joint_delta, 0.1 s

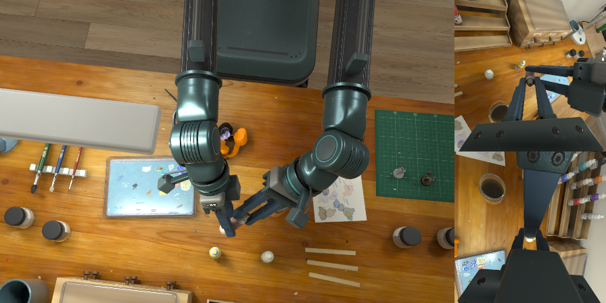R joints -6 209 209 15 -65 -93, 961 -22 143, 40 28 -87, 91 2 42, 23. L joints -3 189 219 36 -67 166, 946 3 172, 36 -55 -75, -25 -83 49, 19. Torso joints 613. Camera 1051 -17 955, -28 -4 -96, -12 99 0

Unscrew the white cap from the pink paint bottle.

R501500500501500499477 L500500500501499498515
